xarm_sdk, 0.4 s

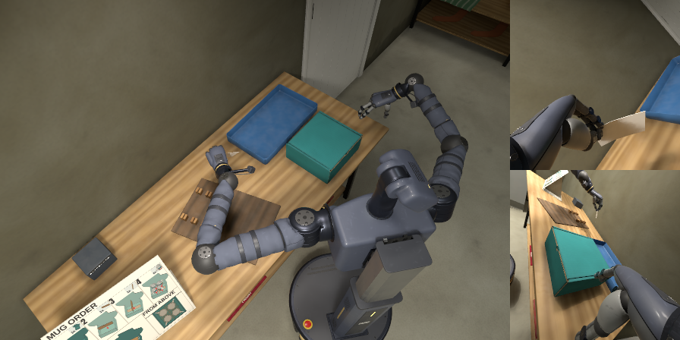R 609 -237 175, 2 17 -99, 11 98 17, 96, tips 15 -12 122, 24 104 125, 6 106 125, -10 40 66, -21 39 60. L 508 480 218, 57 17 -80, -80 -10 -59, 0, tips 16 -40 124, 24 -51 125, 6 -50 125, -10 -43 56, -22 -42 51. Base. Camera -395 408 1451, 54 -5 -84, -17 -98 -6
right.set_servo_cartesian([609.5, -237.0, 175.1, 170.2, -0.1, 173.6])
right.set_gripper_position(850)
right.move_thumb(14.9, -12.5, 122.5)
right.move_index(23.7, 104.3, 124.8)
right.move_middle(6.4, 106.0, 125.4)
right.move_ring(-10.2, 39.9, 66.0)
right.move_little(-21.3, 39.5, 59.5)
left.set_servo_cartesian([508.4, 479.7, 217.9, -143.7, 4.7, -79.4])
left.set_gripper_position(0)
left.move_thumb(15.6, -40.2, 123.6)
left.move_index(23.9, -50.9, 125.2)
left.move_middle(6.0, -50.4, 124.8)
left.move_ring(-10.1, -42.8, 56.5)
left.move_little(-22.0, -41.9, 51.0)
base.move(0.0, 0.0, 0.0)

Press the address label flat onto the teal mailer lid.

right.set_servo_cartesian([609.3, -237.2, 175.3, 170.2, -0.1, 173.6])
right.move_index(23.7, 105.9, 124.9)
right.move_middle(7.0, 106.1, 125.5)
right.move_ring(-10.3, 40.1, 65.4)
right.move_little(-21.0, 39.5, 59.6)
left.set_servo_cartesian([539.3, 382.6, 226.5, -144.4, 3.9, -97.1])
left.move_thumb(15.6, -54.2, 118.6)
left.move_index(21.7, -43.2, 122.1)
left.move_middle(5.5, -43.3, 120.9)
left.move_ring(-10.2, -42.8, 55.5)
left.move_little(-21.4, -41.5, 51.7)
